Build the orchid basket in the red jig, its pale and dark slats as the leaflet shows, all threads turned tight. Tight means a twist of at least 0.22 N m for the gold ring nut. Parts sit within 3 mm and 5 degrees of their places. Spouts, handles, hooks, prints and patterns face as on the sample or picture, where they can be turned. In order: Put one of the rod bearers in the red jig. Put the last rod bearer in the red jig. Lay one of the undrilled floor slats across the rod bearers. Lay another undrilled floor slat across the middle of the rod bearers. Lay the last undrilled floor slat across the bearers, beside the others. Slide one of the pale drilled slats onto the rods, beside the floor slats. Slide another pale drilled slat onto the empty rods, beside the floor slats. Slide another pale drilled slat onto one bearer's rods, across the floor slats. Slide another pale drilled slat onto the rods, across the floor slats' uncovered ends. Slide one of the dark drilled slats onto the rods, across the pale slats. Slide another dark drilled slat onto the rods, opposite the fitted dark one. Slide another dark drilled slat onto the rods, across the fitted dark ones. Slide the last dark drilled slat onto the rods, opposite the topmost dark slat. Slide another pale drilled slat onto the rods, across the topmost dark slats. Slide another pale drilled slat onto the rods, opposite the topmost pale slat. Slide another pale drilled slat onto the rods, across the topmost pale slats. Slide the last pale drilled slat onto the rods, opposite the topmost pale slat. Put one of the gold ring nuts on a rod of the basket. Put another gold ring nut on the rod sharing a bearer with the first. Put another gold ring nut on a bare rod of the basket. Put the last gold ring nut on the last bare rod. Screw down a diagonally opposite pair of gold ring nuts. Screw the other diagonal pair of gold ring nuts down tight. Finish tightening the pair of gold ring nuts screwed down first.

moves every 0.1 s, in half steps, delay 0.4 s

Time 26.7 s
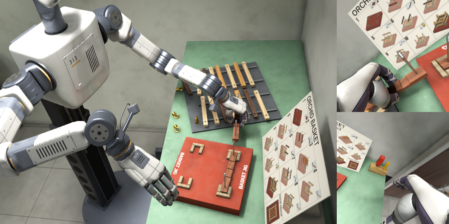C545 R470694377500600500587500450096t515488623i521606624m504606625r487607622l472604602e367659375 L541778503500600500401500517018t515470624i524438625m506437625r490458556l478459551e466741573

L395502409499510502500
L401502412499510502500e474514446
L408500419501508503500e495502453
L420502431502506501500e501498459
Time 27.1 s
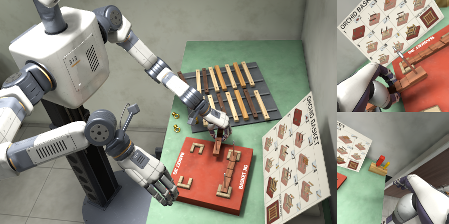C545 R470694377500600500587500450096t515488623i521606624m504606625r487607622l472604602e367659375 L518778483500600500403500524018t515470624i524438625m506437625r490457556l478458551e460746565

L434506443500506500500
L451512458
L468516472499502502500
L483514486
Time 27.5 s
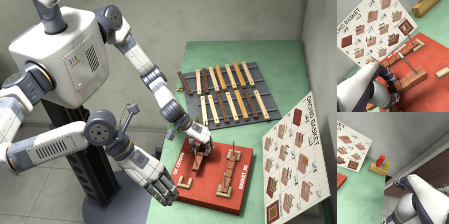C545 R469694377500600500587500450096t515488623i521606624m504606625r487607622l472604602e367659375 L499778467499600500405499530018t515470624i524438625m506437625r490457556l478458551e455749554

L492508493
hold
hold
hold
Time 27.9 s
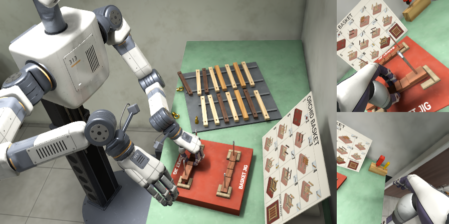C545 R470694377500600500587500450096t515488623i521606624m504606625r487607622l472604602e367659375 L490781459499600500405499532018t515470624i524438625m506437625r490457556l478458551e453749548

hold
L501500503498500499500
L501502505
L501504505
L502506501
L500510500
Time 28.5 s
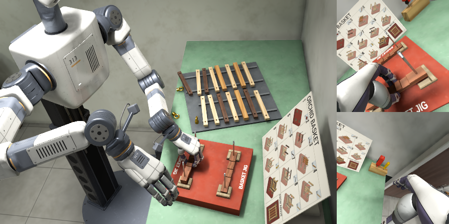C545 R470694377500600500587500450096t515488623i521606624m504606625r487607622l472604602e367659375 L490781459499600500405499532018t515470624i524438625m506437625r490457556l478458551e452750548

L500512500
L500512500
L500512500
L500512500
